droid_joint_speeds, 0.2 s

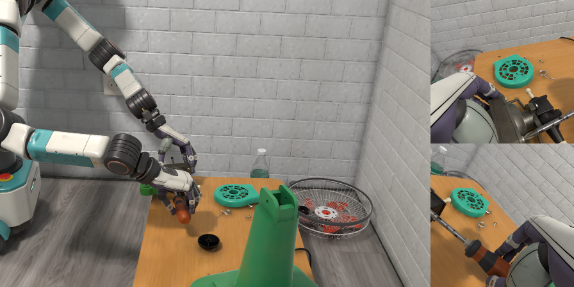R joints 21 36 24 83 65 -51 -40, 574 -523 340, 19 2 -98, 97 11 19, 26, tips 15 24 122, 21 65 123, 5 66 122, -12 64 119, -27 62 108. L joints 75 -13 -87 61 13 -53 101, 590 -307 332, -6 -47 -88, -100 -1 7, 72, tips 13 -5 123, 22 -92 122, 5 -92 123, -12 -92 119, -28 -85 106. Torso joints 6. Camera 435 -1469 951, 20 89 -41, 98 -20 4

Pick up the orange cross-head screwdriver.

[-0.14, -0.26, 0.27, -0.05, 0.64, 0.36, -0.82, 0.92, 0.000, 0.000, 0.000, 0.000, 0.000, 0.000, 0.000, 0.000, 0.000, 0.000, 0.000, 0.000, 0.000, 0.000, 0.000, 0.00, 0.00, 0.00, 0.00, 0.00, 0.00, 0.00, 0.38, 0.006, 0.000, 0.005, 0.000, 0.000, 0.000, 0.000, 0.000, 0.000, 0.000, 0.007, 0.004, 0.000, 0.000, 0.000, 0.000]
